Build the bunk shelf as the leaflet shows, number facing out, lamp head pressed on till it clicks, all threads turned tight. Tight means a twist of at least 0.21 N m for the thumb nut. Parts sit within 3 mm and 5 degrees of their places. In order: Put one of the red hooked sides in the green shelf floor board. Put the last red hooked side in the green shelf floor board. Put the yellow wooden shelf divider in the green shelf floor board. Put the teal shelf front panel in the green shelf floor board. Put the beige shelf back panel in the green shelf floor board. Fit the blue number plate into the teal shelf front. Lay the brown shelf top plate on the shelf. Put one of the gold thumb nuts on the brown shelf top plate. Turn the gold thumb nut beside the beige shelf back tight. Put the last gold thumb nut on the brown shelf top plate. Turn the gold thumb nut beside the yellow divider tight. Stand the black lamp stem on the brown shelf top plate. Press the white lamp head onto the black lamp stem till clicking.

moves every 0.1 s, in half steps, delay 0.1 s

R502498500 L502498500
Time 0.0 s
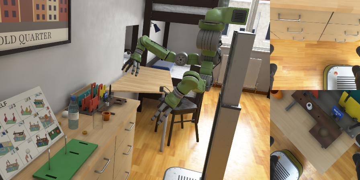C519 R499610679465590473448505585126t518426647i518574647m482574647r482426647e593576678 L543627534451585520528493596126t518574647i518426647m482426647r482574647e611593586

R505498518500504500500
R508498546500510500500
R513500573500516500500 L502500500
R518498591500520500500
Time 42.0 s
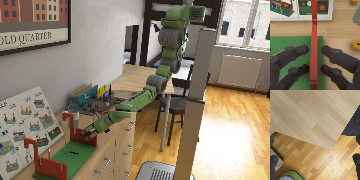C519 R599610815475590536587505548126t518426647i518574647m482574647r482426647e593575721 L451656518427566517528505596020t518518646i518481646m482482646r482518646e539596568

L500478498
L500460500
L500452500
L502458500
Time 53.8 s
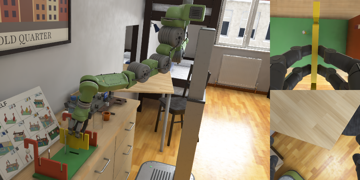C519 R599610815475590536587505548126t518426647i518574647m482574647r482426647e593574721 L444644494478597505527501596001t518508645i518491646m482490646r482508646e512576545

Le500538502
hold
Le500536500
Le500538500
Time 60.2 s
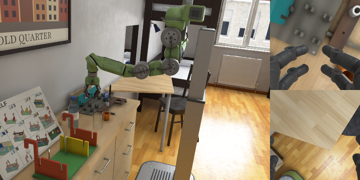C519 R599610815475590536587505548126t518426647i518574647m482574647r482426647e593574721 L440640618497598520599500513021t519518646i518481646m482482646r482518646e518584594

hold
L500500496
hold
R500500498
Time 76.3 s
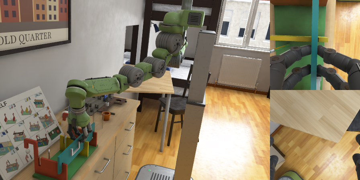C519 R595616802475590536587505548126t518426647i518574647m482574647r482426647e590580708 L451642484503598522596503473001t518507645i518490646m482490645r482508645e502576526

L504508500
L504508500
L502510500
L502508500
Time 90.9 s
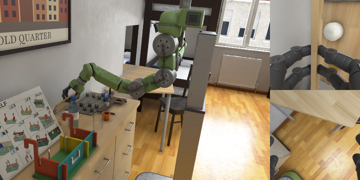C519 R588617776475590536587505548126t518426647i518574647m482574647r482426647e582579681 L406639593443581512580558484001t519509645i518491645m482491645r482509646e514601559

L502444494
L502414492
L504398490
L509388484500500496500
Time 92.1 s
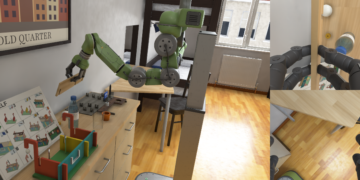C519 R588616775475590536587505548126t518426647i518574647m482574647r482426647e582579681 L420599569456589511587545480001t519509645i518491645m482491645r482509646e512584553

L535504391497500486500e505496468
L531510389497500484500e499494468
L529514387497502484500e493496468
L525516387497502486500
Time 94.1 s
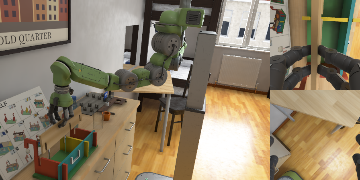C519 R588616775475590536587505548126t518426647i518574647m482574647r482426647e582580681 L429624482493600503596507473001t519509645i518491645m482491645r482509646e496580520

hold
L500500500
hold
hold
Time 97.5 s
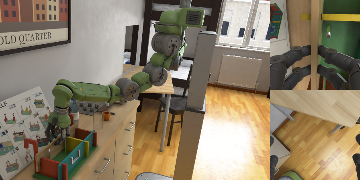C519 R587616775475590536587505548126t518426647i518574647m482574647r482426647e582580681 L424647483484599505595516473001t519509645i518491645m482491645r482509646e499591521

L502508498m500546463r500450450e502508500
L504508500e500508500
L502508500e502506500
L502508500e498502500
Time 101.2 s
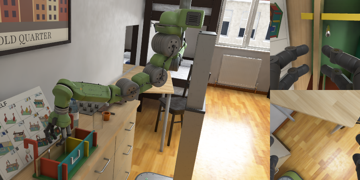C519 R588616775475590536588505548126t518426647i518574647m482574647r482426647e582579681 L424645482484599504595517473019t519518646i518482646m482483646r482518646e499592521

hold
hold
hold
L502472502t500505500i500496500m500495500r500504500
L506444508502498500500t500510500i500490500m500490500r500510500
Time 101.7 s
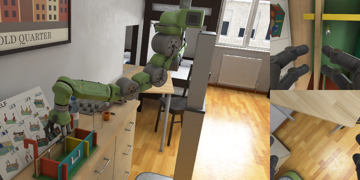C519 R587616775475590536587505548126t518426647i518574647m482574647r482426647e582579681 L424644483484599505595516473019t519518646i518482646m482483646r482518646e499591521

L513426531502490498500t500515500i500485500m500485500r500515500
L523426557504482496500t500517500i500483500m500483500r500518500
L530440581506478496500t500517500i500482500m500482500r500518500
L536458598508478496500t500513500i500486500m500485500r500514500
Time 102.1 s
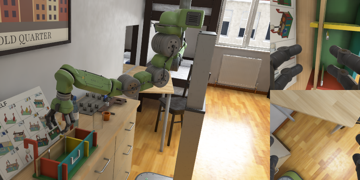C519 R588616775475590537588505548126t518426647i518574647m482574647r482426647e582579681 L427630489485599505597516479048t519533646i518468647m482469646r482532647e501587524

L537470604508476494500i500491500r500509500
L537472604510476494500
L535474604510476496500
L535478604510476496500e544494542
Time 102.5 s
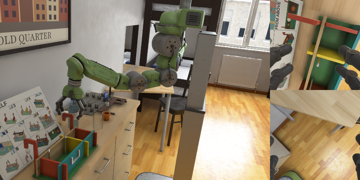C519 R588616775475590536588505548126t518426647i518574647m482574647r482426647e582579681 L435622513486599508599514499075t519546646i518455647m482454646r482546647e513584537

L533482606510476496500e542504538
Re500498500 L531484608510476496500e535514534
Re500496500 L529488609510476496500e533516532
L527494609510476498500
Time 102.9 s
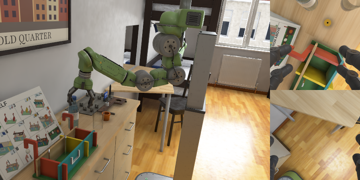C519 R588616775475590536588505548126t518426647i518574647m482574647r482426647e582579681 L441618533486598510598513515075t519546646i518454647m482454646r482546647e519586543

L527496609510476498500
L527498609510476498500
L523500609508476498500
L521504609508478500500
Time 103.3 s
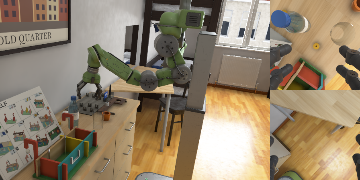C519 R588616776475590536588505548126t518426647i518574647m482574647r482426647e582579681 L447617560484598513593511535075t519546646i518454647m482454646r482546647e528586550

L519506611510478500500
L519508611510476500500
L517510609510476500500
L517512609510476502500
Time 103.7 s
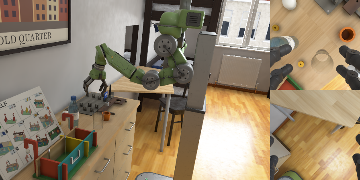C519 R588616776475590536588505548126t518426647i518574647m482574647r482426647e582579681 L450618581481597515586509550075t519546646i518454647m482454646r482546647e531586552

L515514609510476502500
L513518609510478502500
L511520609510478502500
L509522609510476504500
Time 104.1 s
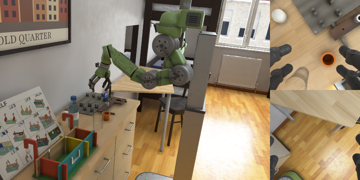C519 R588616776475590536588505548126t518426647i518574647m482574647r482426647e582579681 L453621605477596517576507564075t519546646i518454647m482454646r482546647e530587557

L509524609508476504500
L507526606508476504500
L503530606508478504500
L503534606508478504500
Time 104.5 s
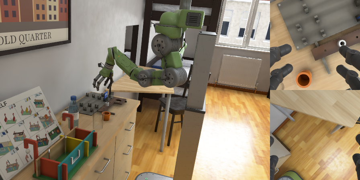C519 R588616776475590536588505548126t518426647i518574647m482574647r482426647e582579681 L455627631471594517562505579075t519546646i518454647m482454646r482546647e525587569

L501536604510476506500
L499538602510476506500
L497540604508476506500
L497540604508478506500
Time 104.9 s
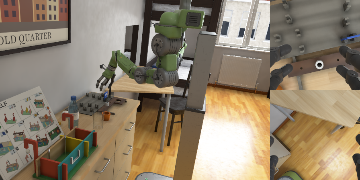C519 R588617776475590536588505548126t518426647i518574647m482574647r482426647e582579681 L455634651466593516549503587075t519546646i518454647m482454646r482546647e521587579

L495540600508478506500
L496538594506478506500
L499530576506482506500
L500520554506488504500
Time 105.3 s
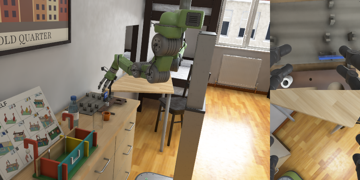C519 R588617776475590536588505548126t518426647i518574647m482574647r482426647e582579681 L454644675459590512531501595075t519546646i518454647m482454646r482546647e516582601

L499510524
L498502506502500502500
hold
L500498496
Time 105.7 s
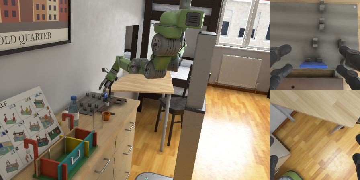C519 R588617776475590536587505548126t518426647i518574647m482574647r482426647e582579681 L454646681457590512528500596075t519546646i518454647m482454646r482546647e515580604

hold
hold
L500512496
L500528496
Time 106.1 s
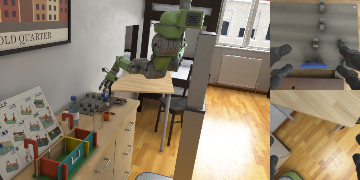C519 R588616776475590536587505548126t518426647i518574647m482574647r482426647e582579681 L454647681457589513528500596075t519546646i518454647m482454646r482546647e515581604

L500534496500498498500
L502528496
L502516496
hold
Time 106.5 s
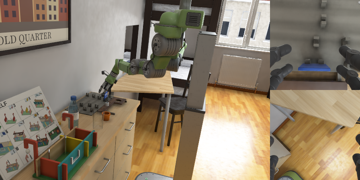C519 R588616776475590536587505548126t518426647i518574647m482574647r482426647e582579681 L453653680458590512527500596075t519546646i518454647m482454646r482546647e514582605

hold
hold
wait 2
L500496496
hold
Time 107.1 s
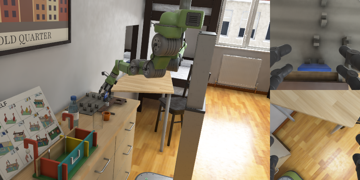C519 R588616776475590536587505548126t518426647i518574647m482574647r482426647e582579681 L453654680458590512527500596075t519546646i518454647m482454646r482546647e514582605

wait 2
Lt500494500i500506500m500506500r500494500
Lt500488500i500511500m500512500r500489500
Lt500488500i500512500m500513500r500488500
Lt500489500i500512500m500512500r500488500
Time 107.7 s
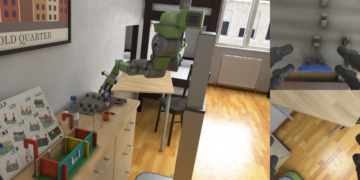C519 R588616776475590536587505548126t518426647i518574647m482574647r482426647e582579681 L453653680458590512527500596060t519537646i518461647m482461646r482539647e514582605

Lt500490498i500516497m500515497r500484497
Lt500476493i500535488m500535488r500464488
Lt500466484i500548473m500553472r500447472
Lt500475488i500535480m500550475r500450474
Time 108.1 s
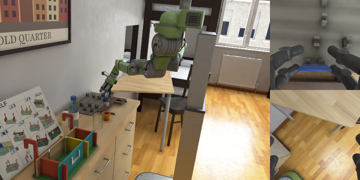C519 R588616776475590536587505548126t518426647i518574647m482574647r482426647e582579681 L453653680458590512527500596025t519523644i518481643m482467646r482533646e514582605

Lt500519507i500473510m500504501r500496500
Lt500521508i500471512m500505501r500495501
Lt500518507i500473510r500494501
Lm500508500r500492500
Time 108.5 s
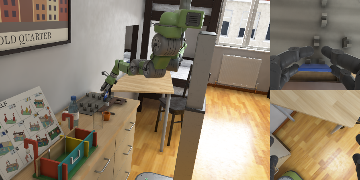C519 R588616776475590536587505548126t518426647i518574647m482574647r482426647e582579681 L453653680458590512527500596032t519526646i518477645m482466647r482534647e514582605

Lm500509499r500491499
L502486496i500499500m500510499r500490498
L502462496m500511499r500489498
L495436486m500512498r500488498
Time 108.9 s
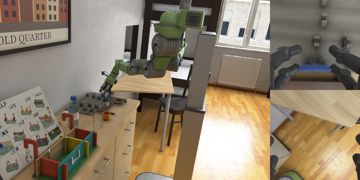C519 R588617776475590536587505548126t518426647i518574647m482574647r482426647e582579681 L454653680458590512527500596042t519529647i518471646m482466648r482534648e515582604

L488420463m500513498r500488498
L479420437r500487497
L470432417m500514497r500486497
L462442406m500515497r500485497
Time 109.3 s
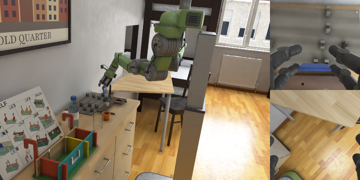C519 R588617776475590536587505548126t518426647i518574647m482574647r482426647e582579681 L451638673458590513527499596042t519529647i518471646m482466648r482534648e515581598

L460446402m500516496r500485496
L462448404m500517496r500484496
L464448404m500518496r500483496
L464448402m500518495r500482496
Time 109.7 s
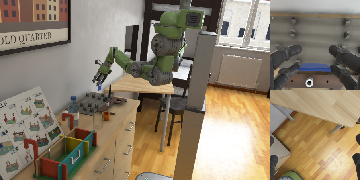C519 R588616775475590536587505548126t518426647i518574647m482574647r482426647e582579681 L443626654458590513527499596042t519529647i518471646m482467647r482534647e516581585

L467450400m500519495r500481496
L469454396r500480495e502500456
L471458393m500520495
L473462393m500521494r500479494
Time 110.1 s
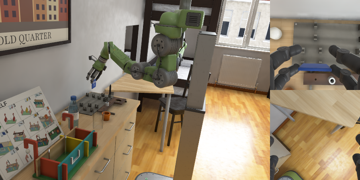C519 R588617776475590536587505548126t518426647i518574647m482574647r482426647e582579681 L435615630458590513528499596042t519529647i518471646m482467647r482533647e517581571

L477464393r500478494
L481470389m500522494r500477494
L483474387m500523494
L485478387r500476494
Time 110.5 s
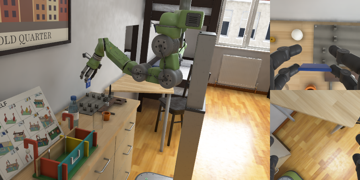C519 R588616776475590536587505548126t518426647i518574647m482574647r482426647e582579681 L431608610458590513528499596042t519529647i518471646m482467647r482533647e518580564

L487482387m500524493r500475493
L489486387m500525493r500474493
L493490386m500526493
L495494386m500526492r500473492
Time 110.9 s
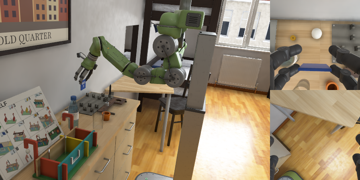C519 R588616776475590536587505548126t518426647i518574647m482574647r482426647e582579681 L427604584458590513528499596042t519529647i518471646m482467647r482533647e520582555

L497496386m500527492r500472492
L499498386
L503502384m500528492r500471492
L505506384m500529491r500470491
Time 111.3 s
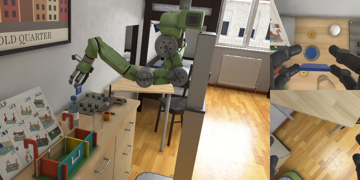C519 R588616776475590536587505548126t518426647i518574647m482574647r482426647e582579681 L427604559458590513528499596042t519529647i518471646m482467647r482533647e521583549

L507510384r500469491
L511514386m500530491
L513518386m500531490r500468490
L515522389
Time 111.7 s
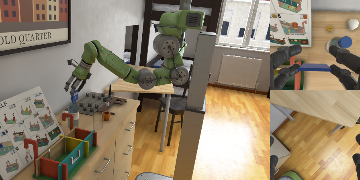C519 R588616775475590536587505548126t518426647i518574647m482574647r482426647e582579681 L428606535458590513528499596042t519529647i518471646m482467647r482533647e522584543

L519528391m500532490r500467490
L523532393r500466489
L525536395m500533489
L527540397m500534489r500465489
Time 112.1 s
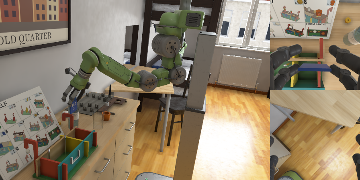C519 R588616775475590536587505548126t518426647i518574647m482574647r482426647e582579681 L432611515458590513528499596042t519529647i518471646m482467647r482533647e522585539

L531542399r500465488
L531544399m500535488r500464488
L531546399m500536488
L533546401m500536487r500463487
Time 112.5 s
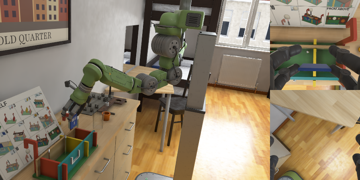C519 R588616775475590536587505548126t518426647i518574647m482574647r482426647e582579681 L438622491458590513528499596042t519529647i518471646m482467647r482533647e521588529

L530544403m500537487
L526538419r500462487
L519534443m500538486r500461486
L511524468m500539486
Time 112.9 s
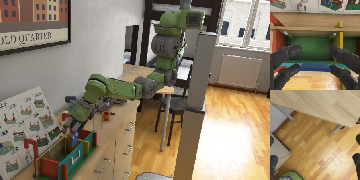C519 R588616775475590536587505548126t518426647i518574647m482574647r482426647e582579681 L444630474458590513528499596042t519529647i518471646m482467647r482533647e520589522

hold
Lm500540485
L500498502
Lr500460485
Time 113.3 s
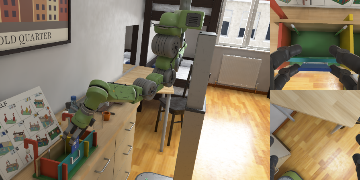C519 R588616775475590536587505548126t518426647i518574647m482574647r482426647e582579681 L445633470458590512527500596042t519529647i518471646m482467647r482533647e520589521

hold
hold
L500500502
L500500502m500540484
hold
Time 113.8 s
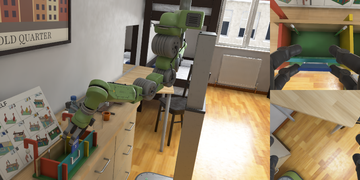C519 R588616775475590536587505548126t518426647i518574647m482574647r482426647e582579681 L445633470458590512527500596042t519529647i518471646m482467647r482533647e520589521

Lr500460484
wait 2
L502504498
L504510498500500502500
L504512500
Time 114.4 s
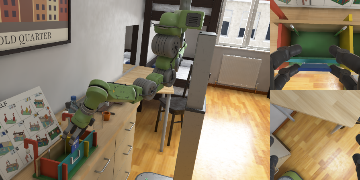C519 R588616775475590536587505548126t518426647i518574647m482574647r482426647e582579681 L445634470458590512527500596042t519529647i518471646m482467647r482533647e520590521

L502512500
L500510500
L498510500
L498510500
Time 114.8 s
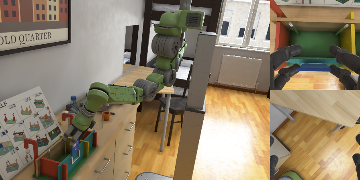C519 R588616775475590536587505548126t518426647i518574647m482574647r482426647e582579681 L445636470457589512527500596042t519529647i518471646m482467647r482533647e520591521

L500510500
L502510500
L502510500
L502512498
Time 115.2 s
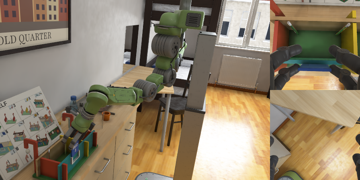C519 R588616775475590536587505548126t518426647i518574647m482574647r482426647e582579681 L445638470457590512527500596042t519529647i518471646m482467647r482533647e520592521

L500512498
L500510498
L500510500
L502512500
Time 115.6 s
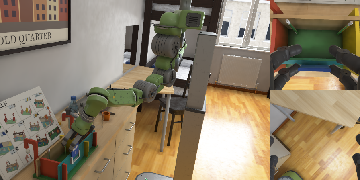C519 R588616775475590536587505548126t518426647i518574647m482574647r482426647e582579681 L445641470457589512527500596042t519529647i518471646m482467647r482533647e520593522

L502512500
L502510500
L500510498
L500510498
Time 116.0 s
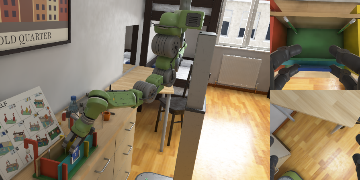C519 R588616775475590536587505548126t518426647i518574647m482574647r482426647e582579681 L445643470457590512527500596042t519529647i518471646m482467647r482533647e521593522

L502510500
hold
hold
Lt500503500i500496500m500537486r500463486
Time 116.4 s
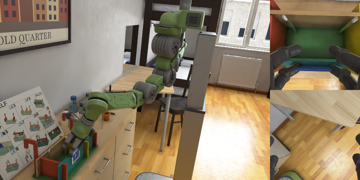C519 R588616775475590536587505548126t518426647i518574647m482574647r482426647e582579681 L445645470457589512527500596042t519529647i518471646m482467647r482533647e521594522

Lt500509499i500491500m500532488r500468488
Lt500512499i500488500m500527490r500473490
Lt500509500m500526491r500475491
Lm500525492r500476492
